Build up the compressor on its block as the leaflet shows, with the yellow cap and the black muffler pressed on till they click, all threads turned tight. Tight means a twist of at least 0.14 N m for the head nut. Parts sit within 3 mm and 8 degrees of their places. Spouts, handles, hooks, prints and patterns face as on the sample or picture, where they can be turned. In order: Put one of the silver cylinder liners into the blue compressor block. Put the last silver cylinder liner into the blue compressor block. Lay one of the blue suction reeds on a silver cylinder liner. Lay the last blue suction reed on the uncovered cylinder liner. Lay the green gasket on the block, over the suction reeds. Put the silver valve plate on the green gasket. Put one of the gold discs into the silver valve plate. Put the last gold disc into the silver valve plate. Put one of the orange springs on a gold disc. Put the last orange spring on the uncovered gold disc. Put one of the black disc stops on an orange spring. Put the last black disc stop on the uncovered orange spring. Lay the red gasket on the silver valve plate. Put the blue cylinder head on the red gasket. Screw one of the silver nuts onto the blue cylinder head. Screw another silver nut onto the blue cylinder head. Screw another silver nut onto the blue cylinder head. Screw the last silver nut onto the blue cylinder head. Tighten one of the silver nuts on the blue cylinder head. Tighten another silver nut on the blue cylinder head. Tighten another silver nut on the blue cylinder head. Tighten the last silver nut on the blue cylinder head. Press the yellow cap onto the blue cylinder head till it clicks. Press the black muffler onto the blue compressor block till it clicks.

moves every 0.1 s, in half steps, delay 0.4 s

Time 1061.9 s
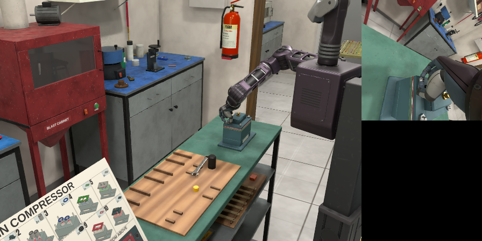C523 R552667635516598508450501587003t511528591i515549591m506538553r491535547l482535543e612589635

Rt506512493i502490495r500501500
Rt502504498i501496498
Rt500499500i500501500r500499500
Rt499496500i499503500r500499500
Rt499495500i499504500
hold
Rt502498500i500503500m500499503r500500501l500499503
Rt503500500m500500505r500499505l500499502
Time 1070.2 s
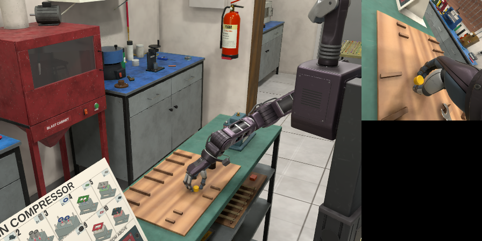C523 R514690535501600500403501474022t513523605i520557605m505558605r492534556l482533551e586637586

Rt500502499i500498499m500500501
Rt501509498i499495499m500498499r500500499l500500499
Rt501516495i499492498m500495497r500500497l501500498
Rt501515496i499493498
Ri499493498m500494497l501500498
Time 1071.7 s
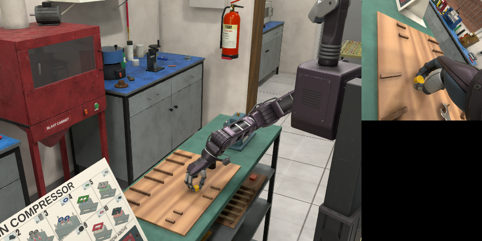C523 R514687536501600501403501474014t512526604i520553605m506554605r492534550l482533545e586636587

R549468597t502516495i498491497l500501499e552480593
R549470599500500500500t503518494i498490497m499492497r500501499e558474590
R547470597m500492497
R549470597
R549468597t502517494r499501499
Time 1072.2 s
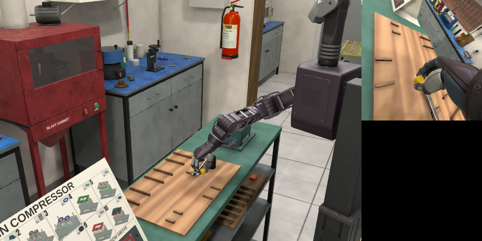C523 R523678553501600500403501474014t513527604i520553605m505553605r492535548l482534543e594633606

R549468597
R549468597
R547470597
R547470597t501512497i499492498m500495498
R547468597e577452543
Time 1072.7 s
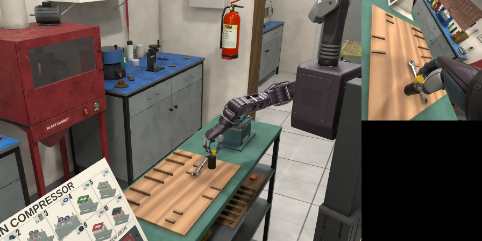C523 R535670578500600500403500474013t513527604i520553605m505553605r491536547l482535543e611626624

R549468595t500512496e575452535
R547468595e574458527
R547468597e572460521
R547470597
R547468597
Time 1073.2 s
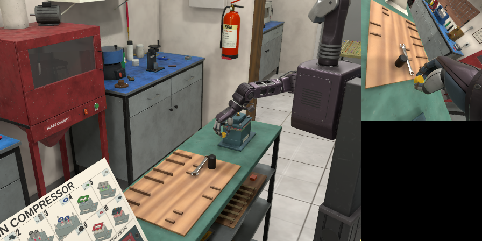C523 R547662603501600500403501474014t513526605i520553606m505553605r491536547l482535543e631616636

R549468595
R546470591500500500500
R542476583
R532488564t503512496
R521502541
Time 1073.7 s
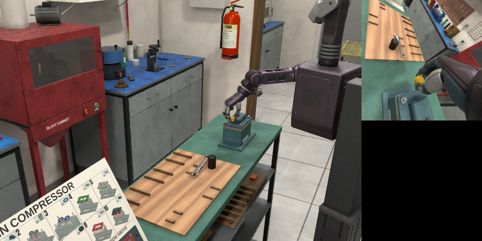C523 R559654628501600500403501474014t512526604i520552606m505553605r491536547l482535543e647607639

R509510519
hold
hold
hold
hold
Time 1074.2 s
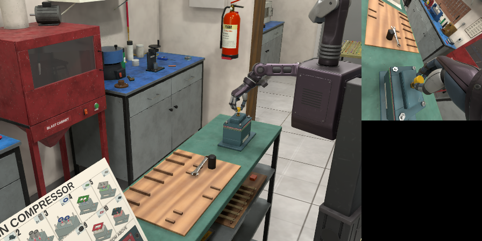C523 R567652643500600500403500474014t513526604i520553606m505553605r491536547l482535543e653605639

hold
R498498496
hold
R498498496
hold
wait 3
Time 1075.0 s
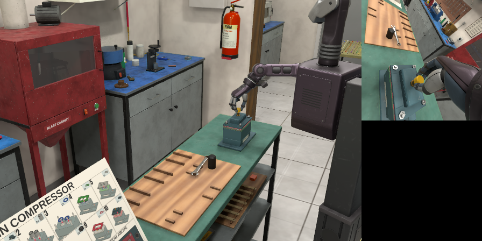C523 R567653643500600500403500474014t513526604i520553606m505553605r491536547l482535543e653605639

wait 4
R502502498i498492497
R502508498
R504510498
R502510498502502500500
R502510498
R500510498
R500506498
hold
hold
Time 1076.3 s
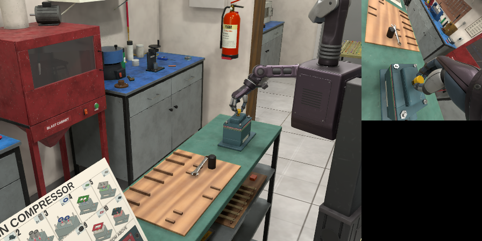C523 R567655643500600501403501475014t513526604i520552605m505553605r491536547l482535543e654606639

Rt501515496i498490497m500494498
Rt502524491i498486495m500489496r500500501
Rt504530487i497482493m500486494
R500502498t504530486m500486493
R500506498t504527488i497483493m500487494r500500499
R500510498
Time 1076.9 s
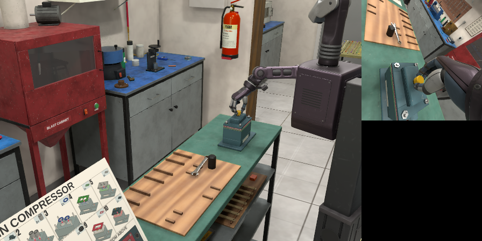C523 R567656643501600501403501475014t513526604i520553605m505553605r491536547l482535543e654607639

R500510498
R500512498t504531485i499482493m499485493
R500516498t505535482i498481492m498484492
R500516498t505538479i497479491m498482491
hold
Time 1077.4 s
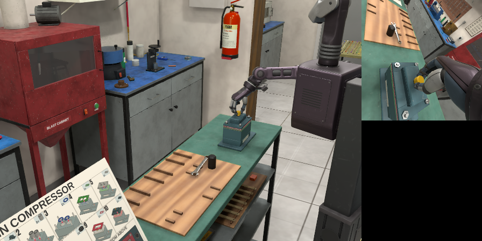C523 R567657643500600501403500475013t513527605i518552605m506553605r491536547l482535543e653607639

Rt506537479i499479490m502483491
Ri495480490
hold
R496508500t503523490i498486494m504489494
R498502500t501504499i501496499m501498499
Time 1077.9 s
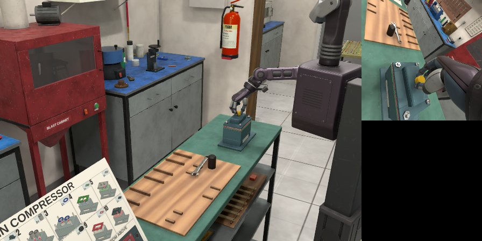C523 R567658643500600501403500475009t512529604i523550605m501550604r491536547l482535543e654608638

R498498500t500498500i502501500m499501500
Rt500497500i501503500m498503500
R498492498t500492500i501508500m499508501r500499501l500500501
R498474498t500491500i500509500m502511501r500498503e500480504
R498460498i499506500m504507501r500499505l500498504e502478504
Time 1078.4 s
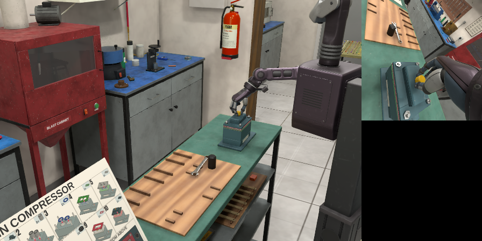C523 R567657643500600501403501475011t512527604i521552605m500550604r491536547l482535543e654607638

R500460498t500497500i498502500m505503501l500499503e500480504
R500472496r500500502l501499505
R500484498m502500500r500500502
Rl501499502
Rm501500500r500500502l500500501
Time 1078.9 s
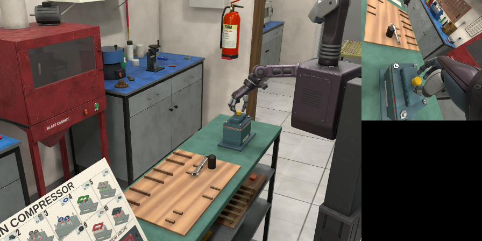C523 R567652643500600501403501475030t512518604i521561605m502560605r491534550l482534545e654604639

Rr500500502l500500501
R500498496t500496500i500504500m501504500
R495486488t500491500i500509500m500509500
R489474479500504500500r500500501
R475486452500510500500
R461512422500516500500m500502500
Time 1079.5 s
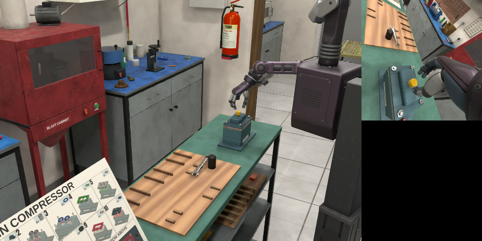C523 R567649643501600501403501475030t512518604i520561605m505561605r491534554l482533549e654603639

R449532401500520500500
R445536397500522500500
R445536395500524500500
R445536395498524500500
R445536395498524500500
